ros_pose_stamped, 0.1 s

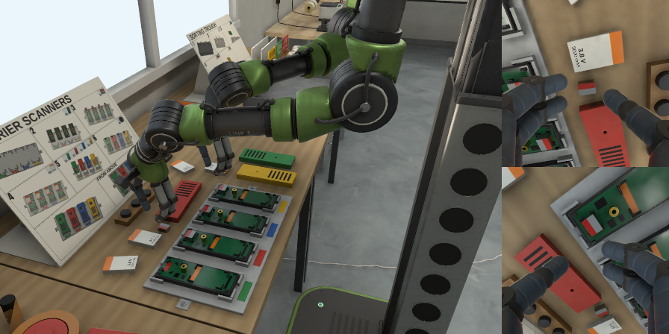R 434 83 103, -1 1 -100, -88 47 1, 30, tips 0 -24 145, 12 23 146, -12 23 147. L 498 266 79, 2 -1 -100, 96 -29 2, 32, tips 0 25 146, 12 -25 146, -12 -24 147. Base. Camera 61 880 623, 28 -81 -52, -95 -33 0
right_pose: {position: {x: 0.4341, y: 0.0830, z: 0.1027}, orientation: {x: 0.514, y: -0.858, z: -0.006, w: 0.000}}
right_gripper: {position: 0.0303}
right_thumb: {thumb_x: 0.0000, thumb_y: -0.0241, thumb_z: 0.1454}
right_index: {index_x: 0.0115, index_y: 0.0231, index_z: 0.1461}
right_middle: {middle_x: -0.0115, middle_y: 0.0234, middle_z: 0.1468}
left_pose: {position: {x: 0.4983, y: 0.2662, z: 0.0791}, orientation: {x: 0.802, y: 0.597, z: 0.006, w: 0.011}}
left_gripper: {position: 0.0324}
left_thumb: {thumb_x: 0.0000, thumb_y: 0.0252, thumb_z: 0.1456}
left_index: {index_x: 0.0115, index_y: -0.0246, index_z: 0.1463}
left_middle: {middle_x: -0.0115, middle_y: -0.0240, middle_z: 0.1468}
base: {forward: 0.0000, left: 0.0000, turn_left: 0.000}

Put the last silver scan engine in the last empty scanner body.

right_pose: {position: {x: 0.4458, y: 0.0268, z: 0.1062}, orientation: {x: 0.377, y: -0.926, z: 0.000, w: 0.003}}
right_gripper: {position: 0.0302}
right_thumb: {thumb_x: 0.0000, thumb_y: -0.0241, thumb_z: 0.1455}
right_index: {index_x: 0.0115, index_y: 0.0235, index_z: 0.1462}
right_middle: {middle_x: -0.0115, middle_y: 0.0237, middle_z: 0.1471}
left_pose: {position: {x: 0.4950, y: 0.2441, z: 0.0544}, orientation: {x: 0.738, y: 0.674, z: 0.017, w: 0.022}}
left_gripper: {position: 0.0325}
left_thumb: {thumb_x: 0.0000, thumb_y: 0.0253, thumb_z: 0.1456}
left_index: {index_x: 0.0115, index_y: -0.0247, index_z: 0.1462}
left_middle: {middle_x: -0.0115, middle_y: -0.0240, middle_z: 0.1467}
base: {forward: -0.0001, left: 0.0000, turn_left: 0.000}
